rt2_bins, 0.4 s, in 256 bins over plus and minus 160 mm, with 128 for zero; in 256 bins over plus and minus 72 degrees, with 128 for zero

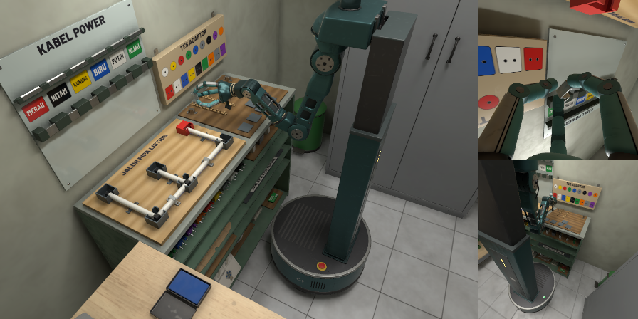R 592 121 1019, 82 56 -9, -48 78 41, 21, tips 0 -10 152, 21 12 152, -19 11 152. Base. Camera -241 1107 1823, 40 -61 -68, -86 -50 -6

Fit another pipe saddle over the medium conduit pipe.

0 107 147 92 68 126 141 244 128 128 128 128 128 128 128 128 128 128 128 128
